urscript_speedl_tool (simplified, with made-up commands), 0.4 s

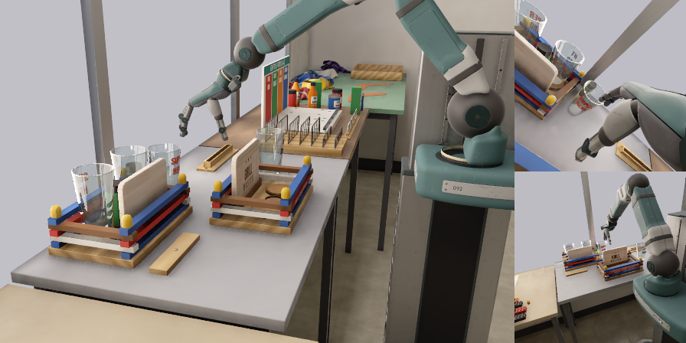R -133 323 1254, -2 100 3, -96 -2 29, 96, tips 15 -9 124, 24 102 125, 7 103 125. Base. Camera 1312, 0 32 95, 100 -1 0

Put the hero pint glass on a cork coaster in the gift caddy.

speedl(in_tool([0.040, 0.204, 0.016, 0.06, 0.03, 0.01]), a=5)
rq_move(0)
set_thumb([0.000, 0.000, 0.000])
set_index([0.000, 0.000, 0.000])
set_middle([0.000, 0.000, 0.000])
set_base([0.000, 0.000, 0.000])
